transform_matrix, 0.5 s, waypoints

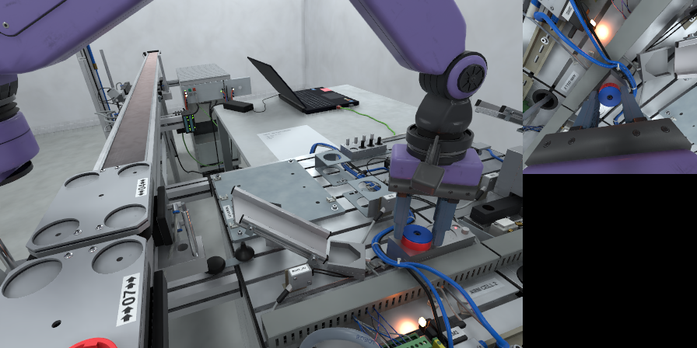R 600 -67 57, 0 0 -100, -78 62 0, 39. Camera 311 -328 348, 22 85 -48, 95 -29 -8
matrix: -0.620 -0.784 0.000 0.600 -0.784 0.620 0.001 -0.067 -0.001 0.000 -1.000 0.057; gripper: 0.039

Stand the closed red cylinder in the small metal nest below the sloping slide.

matrix: -0.600 -0.800 0.003 0.574 -0.800 0.600 0.001 -0.057 -0.002 -0.002 -1.000 0.085; gripper: 0.029
